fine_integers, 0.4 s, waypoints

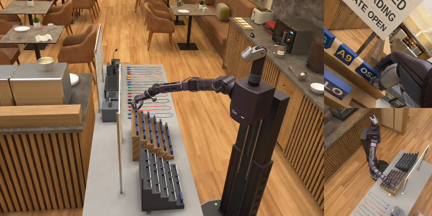R 399 -664 236, 25 -13 -96, 85 -45 28, 20, tips 13 23 104, 20 56 106, 5 55 106, -8 34 55, -17 33 50. Base. Camera 1283 876 1379, -49 -68 -54, -82 56 4
39884,-66351,23591,24826,14897,2155,1990,1286,2290,10438,2004,5554,10552,505,5526,10570,-844,3355,5521,-1744,3305,4990,0,0,0

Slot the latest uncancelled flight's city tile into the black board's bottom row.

39901,-66326,23621,24828,14901,2150,881,1286,2790,10438,2004,4954,10552,505,4926,10570,-855,3374,5448,-1766,3284,5048,4,5,0
